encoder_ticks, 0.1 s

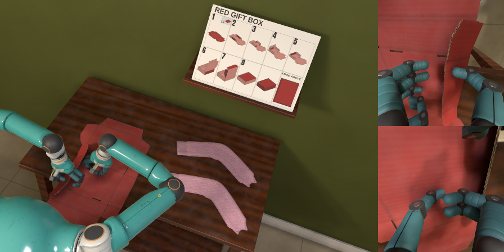R joints 111 57 -63 114 93 -83 -7, 468 -35 18, 0 25 -97, 2 97 25, 0, tips 0 0 145, 12 11 108, -12 12 108. L joints 116 57 -65 131 94 -84 11, 372 31 34, 1 -20 -98, 0 98 -20, 40, tips 0 28 131, 12 -28 131, -12 -28 131. Torso joints 277. Base. Camera -387 -546 1455, 66 13 -74, 32 -94 13
3307,2695,1330,3340,3106,1108,1963,0,0,0,145,12,11,108,-12,12,108,3369,2693,1311,3541,3122,1092,2177,40,0,28,131,12,-28,131,-12,-28,131,277,0,0,2048

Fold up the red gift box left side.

3302,2690,1324,3338,3101,1111,1963,0,0,-5,149,12,12,108,-12,12,108,3362,2718,1322,3548,3129,1098,2158,35,0,23,131,12,-29,131,-12,-29,131,276,0,0,2048
